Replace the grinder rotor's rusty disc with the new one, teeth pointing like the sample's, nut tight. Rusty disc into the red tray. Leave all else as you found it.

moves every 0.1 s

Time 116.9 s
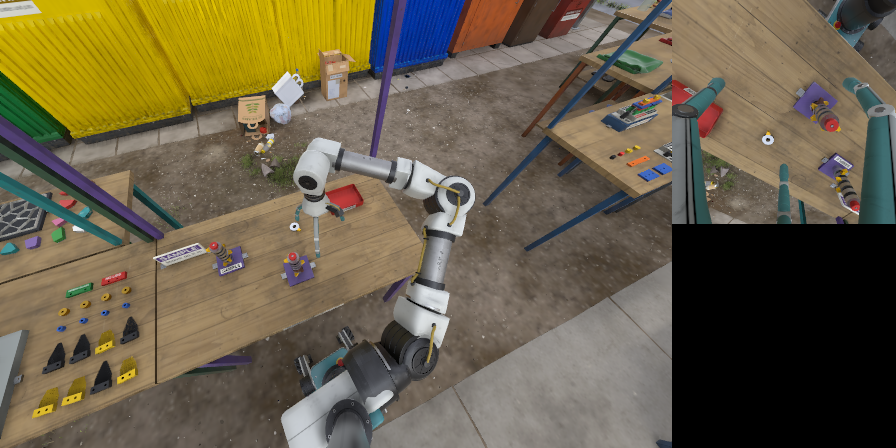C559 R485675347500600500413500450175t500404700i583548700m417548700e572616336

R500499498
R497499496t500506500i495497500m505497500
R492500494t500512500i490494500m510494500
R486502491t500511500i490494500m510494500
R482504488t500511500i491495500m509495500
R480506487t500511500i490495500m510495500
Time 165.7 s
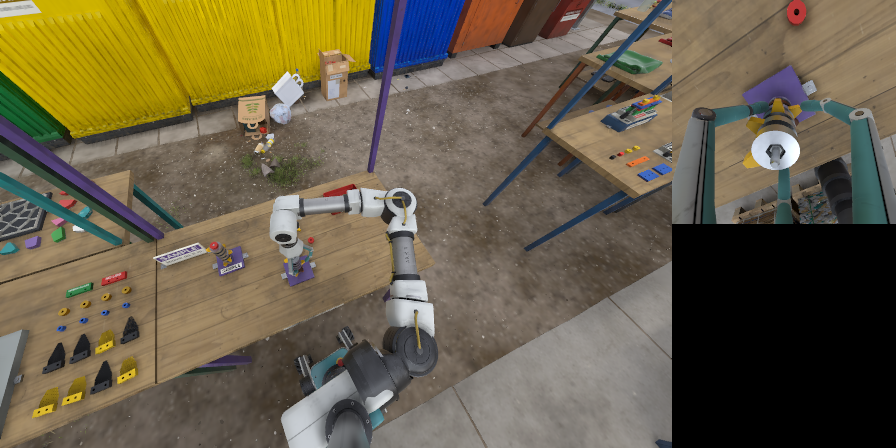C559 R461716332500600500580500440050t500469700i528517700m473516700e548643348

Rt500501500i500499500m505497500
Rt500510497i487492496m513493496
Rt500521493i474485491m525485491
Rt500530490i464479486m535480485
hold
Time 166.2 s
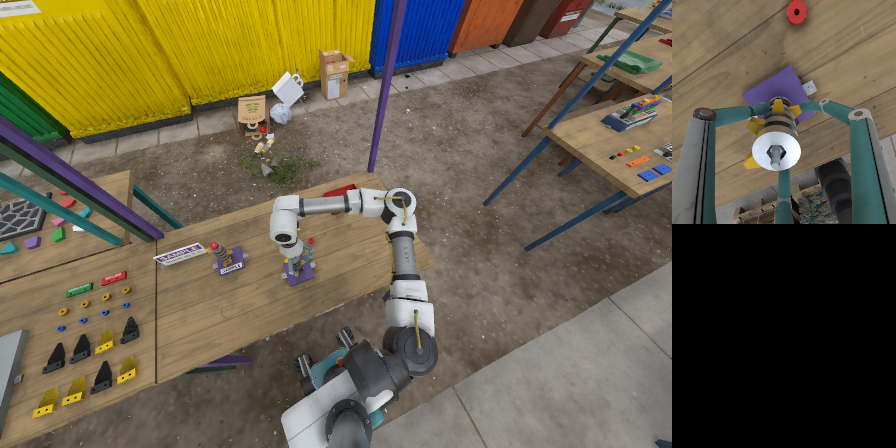C559 R462716332500600500580500440046t500472698i527516699m476515699e548643348

Rt500527491
hold
Rm534479486
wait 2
R500495498
R500491499
R500482499
R499473498
R500466498
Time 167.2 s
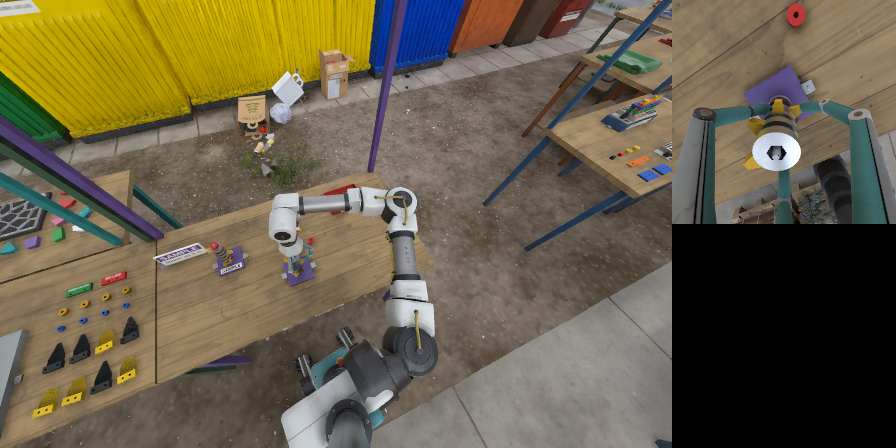C559 R462713331500600500580500440046t500472698i527516699m475515699e549642348

R499460498
R499458498e503482497
R500458498e502480496
R500459498e501481496
R500460499e501483497
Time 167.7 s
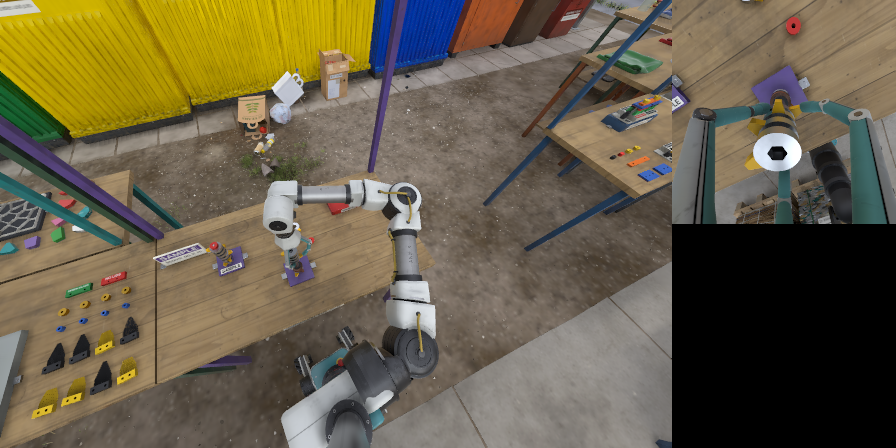C559 R462697331500600500580500440046t500472698i527516699m475515699e549634346

R502464499e504486497
R505469501e508488497
R514477502
R523484505
R535495507
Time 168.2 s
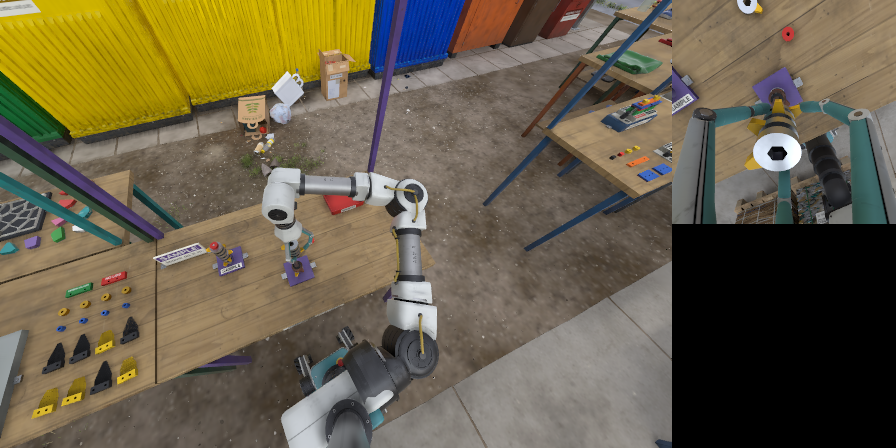C559 R465687333500600500580500440046t500472698i527516699m475515700e552630345

R544504511
R550515512
R552524513
R549533512
R545539510
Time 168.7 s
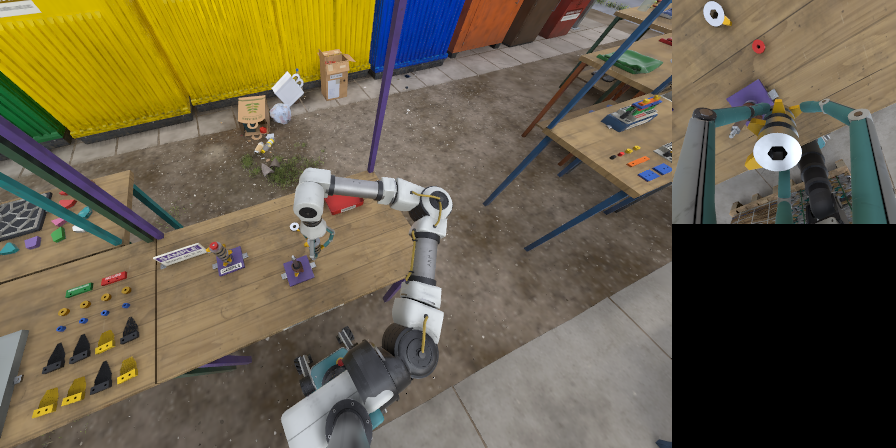C559 R484694338500600500580500440046t500472698i527516699m475515699e571637343

R540545509e547524487
R535549507
R529553506
R522555504
R515553503
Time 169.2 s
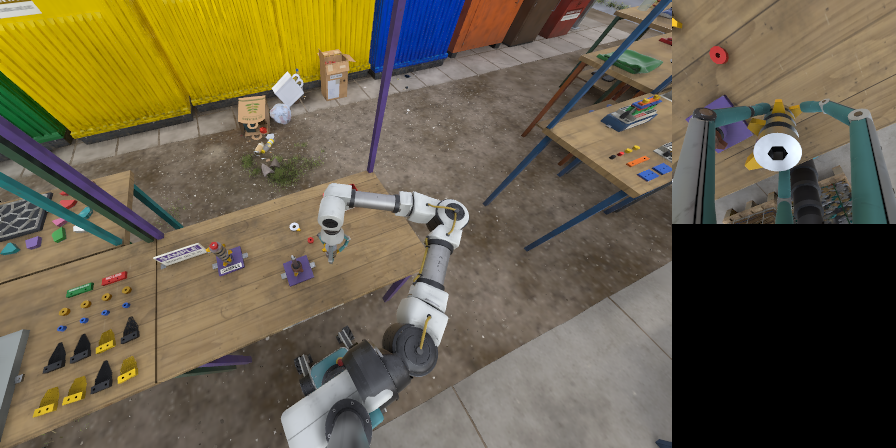C559 R498716342500600500580500439046t500472698i527516699m475515700e586647339

R509548500500500500500t500526493i465479486m535479485
R505539499
R502529499
R500519499
R500512498
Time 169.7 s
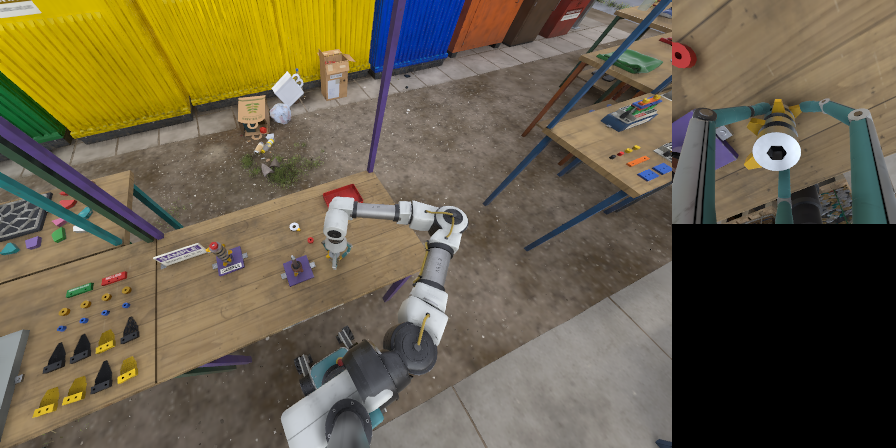C559 R500732343500600500580500440046t500472699i527516699m476515699e588654338

R499507498
R499504498
hold
R500499499
hold
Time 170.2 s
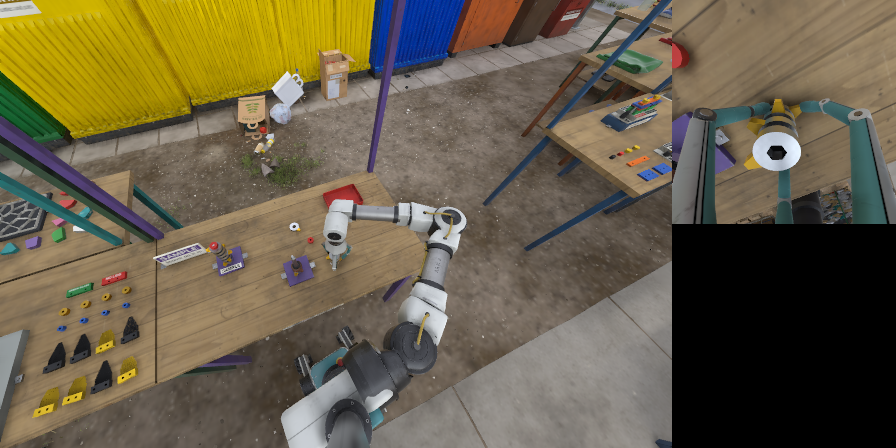C559 R500735343500600500580500440046t500472699i527516699m476515699e588655338

hold
R500499498t500514497i481489495m518489494
Rt500500501i500500501m500500501
Rt500499500i501500500m499500500
Rt500499500i501501500m499501500
R499500499t500499499i501501499m499501499
Rt500498500i502501500m498501500
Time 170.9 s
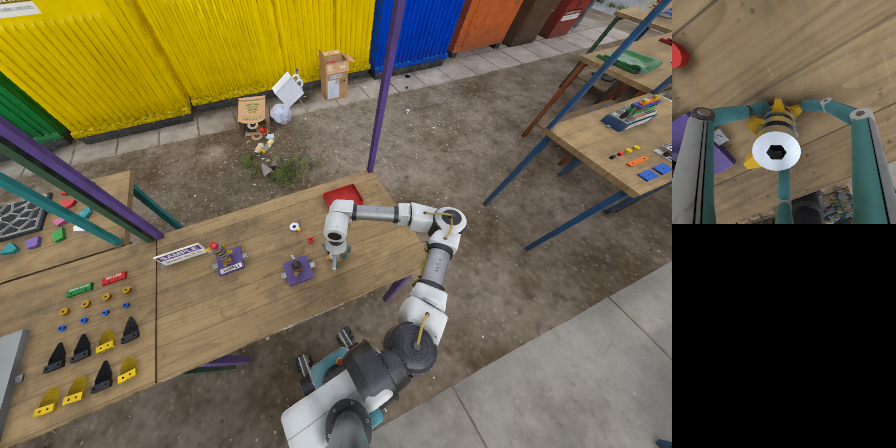C559 R500735343500600500580500439052t500469699i529517699m473516700e588655338

Rt500492500i506504500m492504500
Rt500486500i511506500m488507500
Rt500484500i513507500m483509500
Ri508504500m485508499
Rm489506499
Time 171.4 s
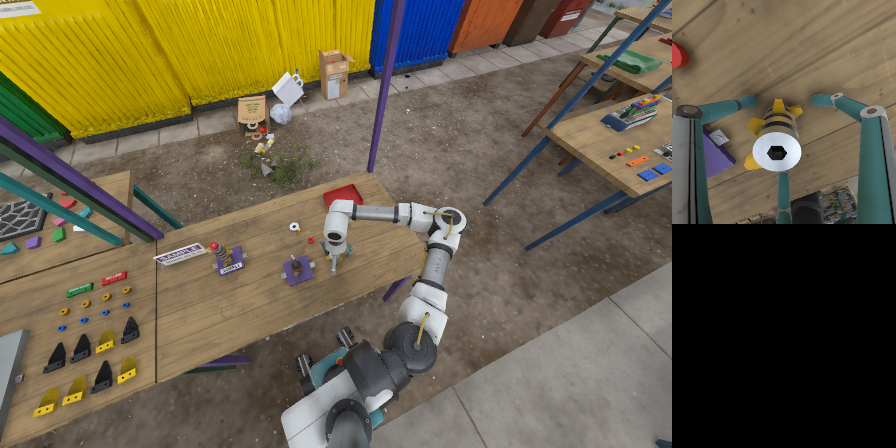C559 R500735343500600500580500439089t500450699i543525700m454527699e588655338

Rm498501500
R500495499m503498501
R500488499m505497501e502494499
R500475499e504489498
R500461498
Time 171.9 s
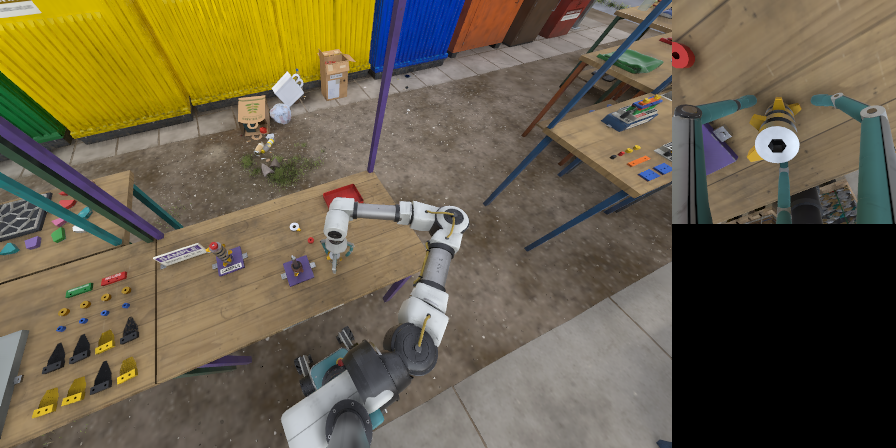C559 R500731342500600500580500439088t500450699i543525700m456525700e589653338

R499448498
R499442498
R495438497
R486435495e487475504
R472435491
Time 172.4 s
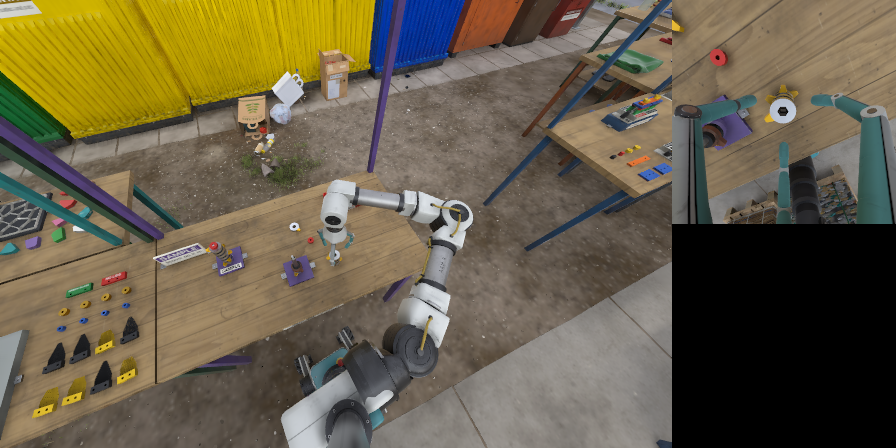C559 R498707342500600500580500439087t500450699i543525700m456525700e587645338

R456438486
R441446482
R431456479
R427468478e428475512
R428481478e431481508
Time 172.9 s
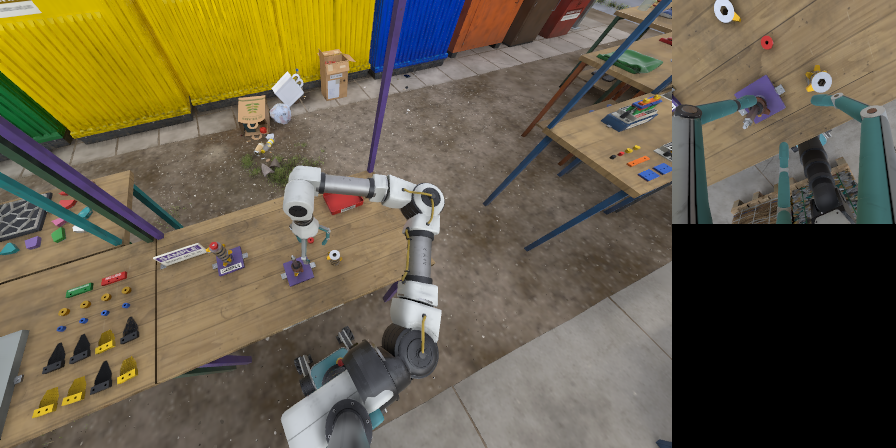C559 R474688335501600500580500440087t500450699i543525700m456525700e563633345

R439495481e442488504
R456509485
R474524491
R488538495
R496548498
